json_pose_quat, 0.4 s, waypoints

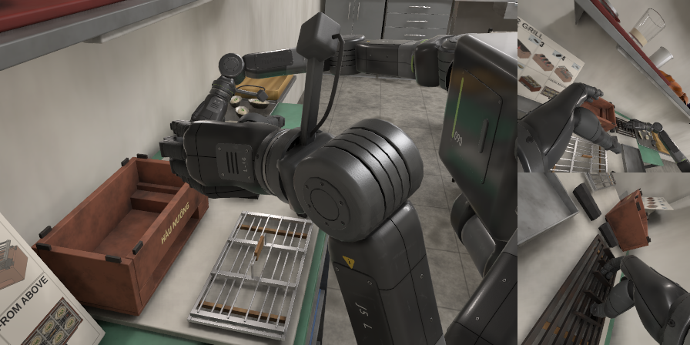R 598 -372 897, 37 -5 -93, 13 99 0, 64, tips 15 7 125, 24 86 125, 6 86 125, -10 40 66, -21 39 59. L 447 199 1203, 8 -97 -23, -99 -10 8, 96, tips 15 12 123, 21 -106 124, 4 -106 125, -13 -107 122, -28 -104 102. Base. Camera 378 652 1397, 6 -87 -49, -100 -7 -1
{"right": {"position": [0.598, -0.372, 0.897], "rotation": [0.191, 0.064, 0.979, -0.014], "gripper": 0.064, "thumb": [0.015, 0.007, 0.125], "index": [0.024, 0.086, 0.125], "middle": [0.006, 0.086, 0.125], "ring": [-0.010, 0.040, 0.066], "little": [-0.021, 0.039, 0.059]}, "left": {"position": [0.447, 0.199, 1.203], "rotation": [0.436, 0.598, -0.509, 0.439], "gripper": 0.096, "thumb": [0.015, 0.012, 0.123], "index": [0.021, -0.106, 0.124], "middle": [0.004, -0.106, 0.125], "ring": [-0.013, -0.107, 0.122], "little": [-0.028, -0.104, 0.102]}, "base": [0.000, 0.000, 0.000]}

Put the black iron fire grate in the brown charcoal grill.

{"right": {"position": [0.598, -0.372, 0.894], "gripper": 0.056, "thumb": [0.015, 0.011, 0.125], "index": [0.023, 0.081, 0.125], "middle": [0.006, 0.081, 0.125], "ring": [-0.010, 0.040, 0.067]}, "left": {"position": [0.447, 0.200, 1.203]}}
